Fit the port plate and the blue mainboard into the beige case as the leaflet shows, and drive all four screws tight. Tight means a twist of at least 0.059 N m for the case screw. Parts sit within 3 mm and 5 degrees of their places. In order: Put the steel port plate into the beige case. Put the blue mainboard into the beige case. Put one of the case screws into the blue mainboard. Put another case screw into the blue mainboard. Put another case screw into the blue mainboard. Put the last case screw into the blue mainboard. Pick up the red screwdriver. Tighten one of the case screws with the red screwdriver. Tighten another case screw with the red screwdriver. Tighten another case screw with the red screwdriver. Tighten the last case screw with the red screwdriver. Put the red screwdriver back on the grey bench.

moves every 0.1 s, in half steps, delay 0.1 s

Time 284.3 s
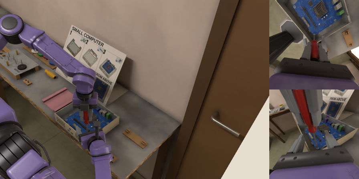C540 R464722445460531586591500542068e493676319 L465708443500600498600500505024e393628480

L498502502500570500500
L498502500500554500500
L500502500500534500500
hold
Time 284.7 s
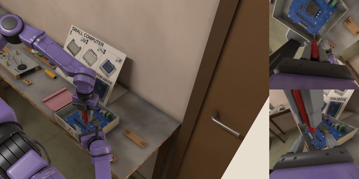C540 R464722445460531586591500542068e493676319 L465708443499600498595500469024e394628479

hold
hold
hold
L498502502500518500500
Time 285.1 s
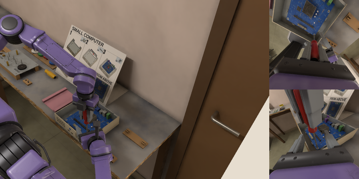C540 R464722445460531586591500542068e493676319 L465708443499600498594500465024e394628479

L498502502500536500500
L498502502500550500500
L500502500500554500500
L500502500500542500500
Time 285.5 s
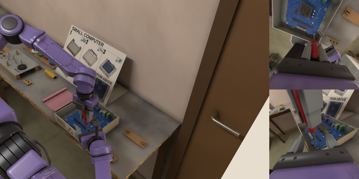C540 R464722445460531586591500542068e493676319 L465708443499600498585500447024e394628479

hold
hold
hold
hold
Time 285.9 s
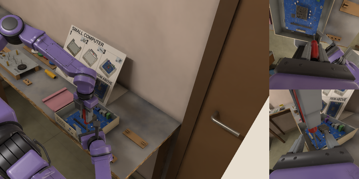C540 R464722445460531586591500542068e493676319 L465708443498600498579500439024e394628479

hold
R500500500500500500460 L500502500500498500500
R500498500500500500460 L500500500500492500500
R502494498500500500460 L500496500
R502492498500500500485 L500492500500498500500
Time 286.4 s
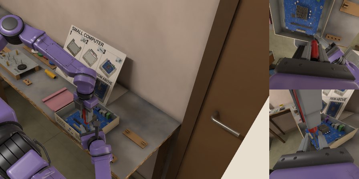C540 R464722445460531586591500542020e493676319 L465708443498600498580500441024e394628479

R502492498 L500490502500524500500
L498490502500554500500
L498496500500578498500
L498498500500586498500
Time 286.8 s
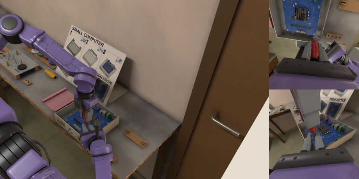C540 R464721444460531586591500542014e493675319 L465706443498600498567500425024e394627479

L500500500500566500500
L500500500500540500500
hold
hold
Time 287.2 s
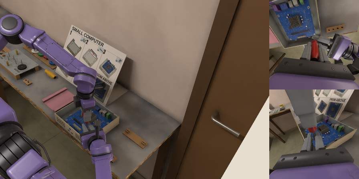C540 R464721445460531586591500542014e493675319 L465707443498600499542500409024e394627479

hold
R500500500
R500500500500500500486
hold
hold
